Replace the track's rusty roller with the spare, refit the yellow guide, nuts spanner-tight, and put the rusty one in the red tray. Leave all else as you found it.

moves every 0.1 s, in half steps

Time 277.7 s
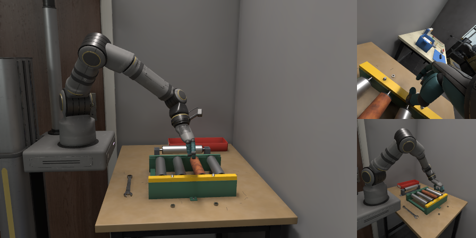C512 R510582475521598502507500400013t514521591i514558592m505537562e433496478

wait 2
Rt500498503i500504504m500500504
Rt500490510i500513511m499504519
Rt501479514i501524513m499522537
Rt501474510i503526508m499543538
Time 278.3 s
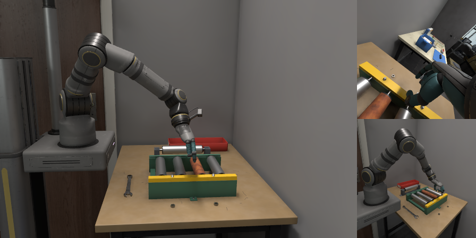C512 R510582475521598502507500400023t514516597i514566600m505537573e433496478

Rt500478503i504515502m500545524
Rt498488499i505506500m502534508
Rt498494498i504503499m501518500
Rt498497499i502503499
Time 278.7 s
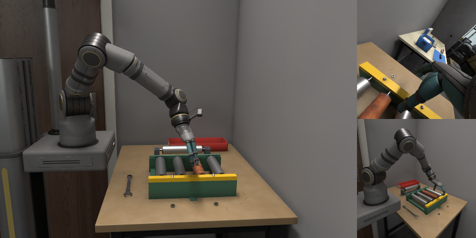C512 R510582475521598502507500400081t514491604i519587605m505586606e433496478

hold
Ri500501500
hold
hold
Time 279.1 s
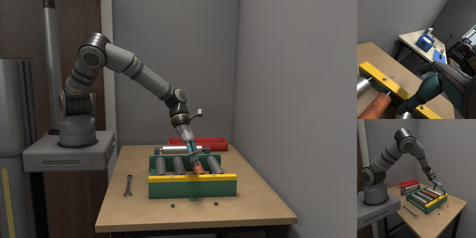C512 R510582475521598502507500400081t513489603i520589604m505590605e433496478

hold
R500502500t500510501i500495501m500494500
R500504500t500516501i500490501m500489500
R500508500t500516501i500488501m500487500
R500512500t500513500i500488500m500487500
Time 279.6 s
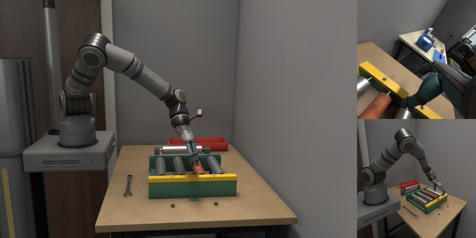C512 R510583475521598501507500400065t513503604i520580606m505580605e433497478

R500514500t500512500i500489500m500488500
R500516500t500506500i500489500m500488500
R502518500t500506500i500491500m500495500
R502518500i500496500m500495500
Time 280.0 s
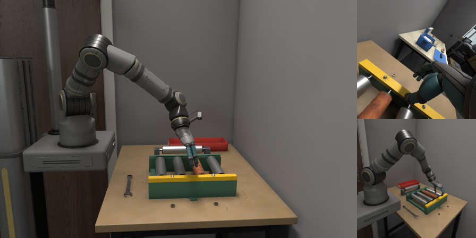C512 R510585475521598502507500400042t513512604i520567606m505567605e434498477

R502518498t500502500i500500499m500499500
R500518498t501508499i500497499m500495499
R500518500t500501500i500498500m500499500
R500518500t500507499i500495500m500496499
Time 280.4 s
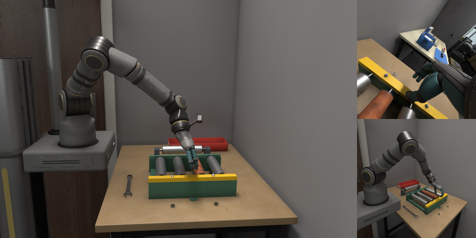C512 R510588475521598502507500400033t513518604i520564605m505563605e436499477

R500518500t500497501i500500501m500500501
R500518500
R500518500
R500518500t500498500
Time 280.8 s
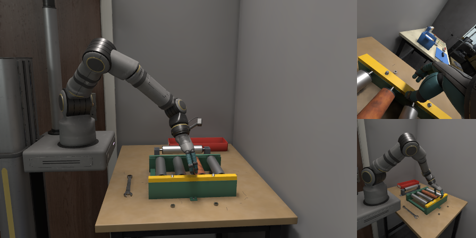C512 R510591475521598502507500400035t513516605i520564606m505563606e437500476

R500518498
R500520498
R502520500
R502522500
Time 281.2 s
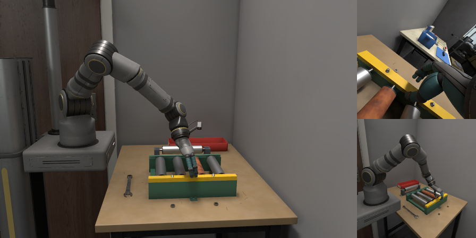C512 R510595475521598502507500400036t513515605i520564606m505564606e438502476

R502520500
R500520500e507516491
R500516500
R500512500
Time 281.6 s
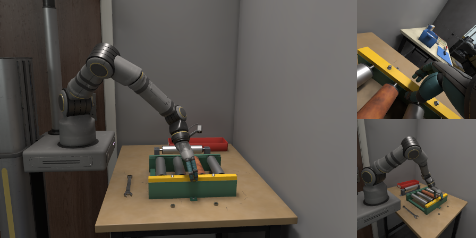C512 R510598475521598502507500400036t513515605i520564606m505564606e440504475

hold
hold
hold
Rt500503500i500496500m500497500
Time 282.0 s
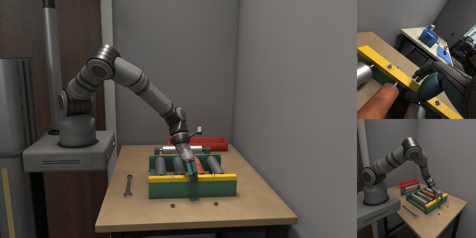C512 R510599475521598501507500400036t513515605i520564606m505563606e440505475

R500500500t500506500i500494500m500494500
Ri500493500
Rt500505500i500493500m500494500
Rt500505500i500493500m500494500
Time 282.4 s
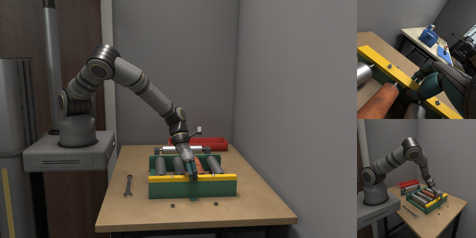C512 R510599475521598502507500400024t513520605i520557606m505558606e440505475

Rt500505500i500493500m500494500
Rt500502500i500497500m500494500
Rt500504499i500496499m500498499
Rt501513496i499492497m500495497
Rt502521493i498489496m500492496
Rt502523492i498488496m500491496
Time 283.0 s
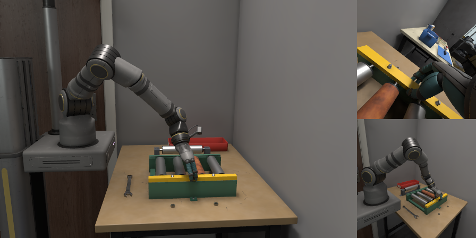C512 R510599475521598502507500400017t513523605i520552606m505553605e440505475

Rt502523492i498487496m500490496
hold
Ri498487495
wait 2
R500496500
R500490500
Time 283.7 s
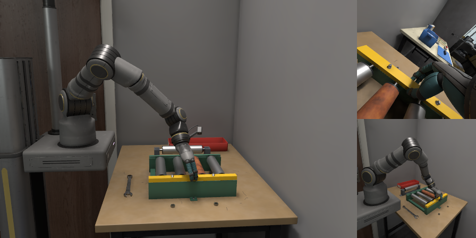C512 R510599475521598501507500400016t513523605i521552606m506552605e440505475

R500482500
R500474500
R500468500
R500464498
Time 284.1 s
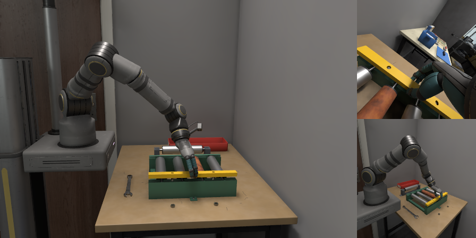C512 R510595475521598501507500400016t513523605i521552606m506552605e438503475

R502460488
R502460470
R504470440
R505482416
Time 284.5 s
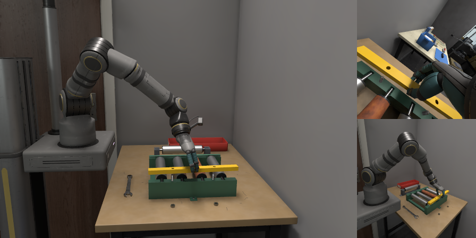C512 R511589469521598502507500400016t513523605i521552606m506553605e435500476

R507492398e477512473
R508498394500502500500e482518469
R507512402t504522492i497488496e490526468
R505528418
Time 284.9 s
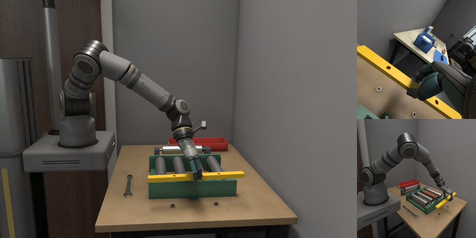C512 R512590453521598502506500400016t513523604i521552606m506553605e432502471

R504554442
R502576466
R502594484
R501600494
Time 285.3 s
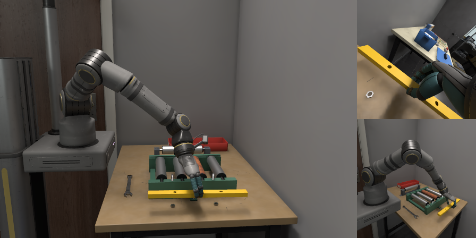C512 R512599447521598502506500400016t514523604i520552606m506553605e435509468

R500588500e528556486
R500568502
R500544502
R500526500t501517495i498490497m499492497
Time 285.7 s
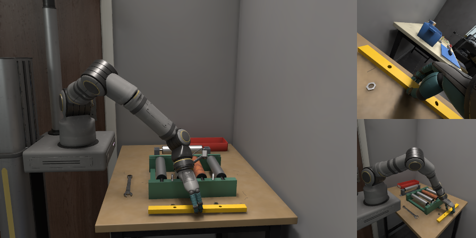C512 R512613447521598501506500400016t514523604i520553606m506553605e438516466

Rt500506499i499497499m500497499
R500504500t500499500i500501500m500501500
Rt500499500i500501500
Rt500499500i500502500m500502500
Rt500498500i500502500m500502500
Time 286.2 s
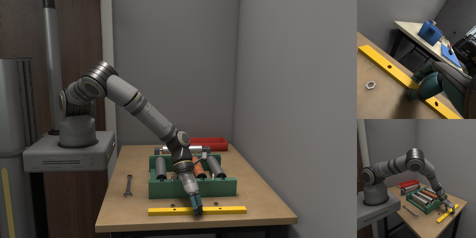C512 R512614447521598501506500400021t514521605i520554606m506554606e439517466

Rt500495500i500507500m500506500
Rt500490499i500511499m500511499
Rt499489499i500513499m500513499
Rt499493500m499509500
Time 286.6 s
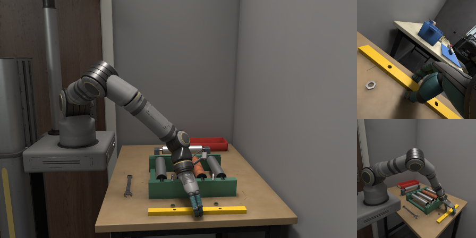C512 R512614447521598501506500400035t514515604i520562606m506562605e439517466

Ri500504500
hold
hold
hold
R500484500
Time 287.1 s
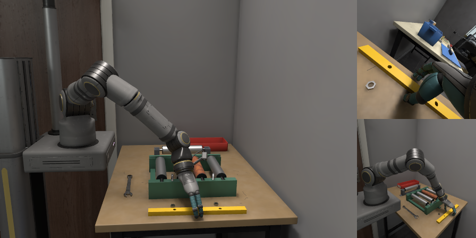C512 R512613447521598501506500400046t513510605i520569605m505568605e439517466

R500462500t500498500i500502500m500502500
R500424500t500497500i500504500m500504500
R500394502
R501382510496494501500i500502500e463432521
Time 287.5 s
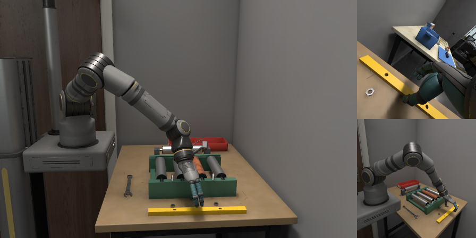C512 R512602447521598501506500400052t513507605i520572605m505572605e436511467

R503388525491484505500e466436526
R504418547485468508500
R505448567476454511500
R507476586472442514500
